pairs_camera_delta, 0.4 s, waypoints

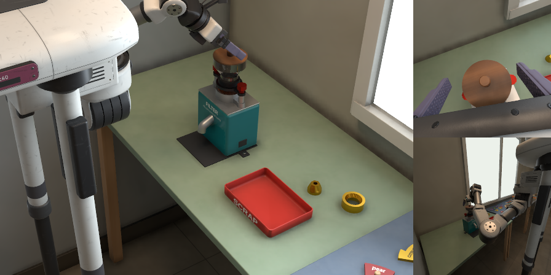R 61 -245 1803, 63 39 67, 42 55 -72, 110. Base. Camera 1212, 2 -79 -61

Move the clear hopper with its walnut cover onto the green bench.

position x=+1 y=+45 z=+32 rotation rx=+0.0 ry=+0.0 rz=-0.1 | base forward=+0 left=+0 turn_left=+0.0
